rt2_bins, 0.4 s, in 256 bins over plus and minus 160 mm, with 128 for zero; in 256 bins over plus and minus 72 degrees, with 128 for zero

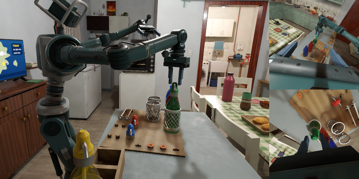R 526 -438 258, 0 0 -100, -55 84 0, 37. L 596 -9 500, -4 -93 -37, -100 4 0, 110. Base. Camera 37 -1167 421, 35 91 -23, 93 -36 2

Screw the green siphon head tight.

0 128 128 135 128 129 208 170 128 128 128 128 128 128 0 128 128 128
